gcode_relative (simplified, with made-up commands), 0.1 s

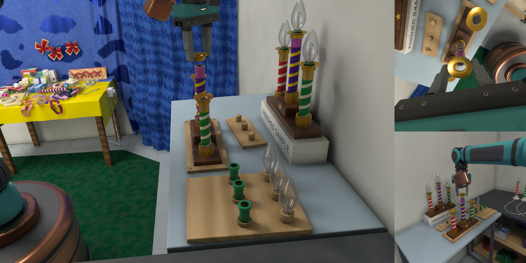R 802 -124 260, 0 0 -100, -80 -60 0, 48. Camera 739 -896 430, 5 89 -45, 99 -9 -6

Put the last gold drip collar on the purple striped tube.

G91 G1 X-0.1 Y0.2 Z-3.4 A0.0 B0.0 C0.0 S45.1
